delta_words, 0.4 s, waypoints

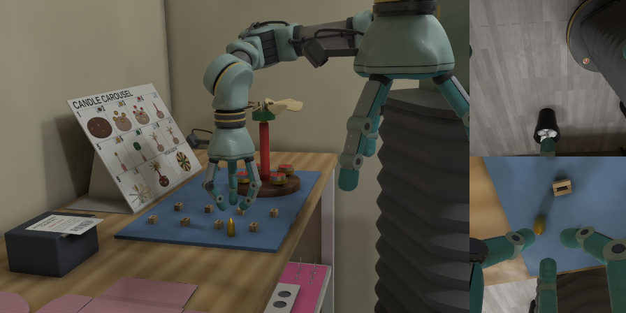R -16 311 951, -1 100 0, 87 0 50, 28, tips 0 -22 146, 19 11 147, -19 11 147. L 168 134 521, 0 100 0, -15 0 99, 142, tips 0 82 147, 71 -41 147, -71 -41 147. Base. Camera 389, -1 23 97, 100 4 0

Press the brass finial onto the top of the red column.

R left 7 near 8 close 1t500500500i500500500m500500501 L near 1 tipaway 0 B500500500
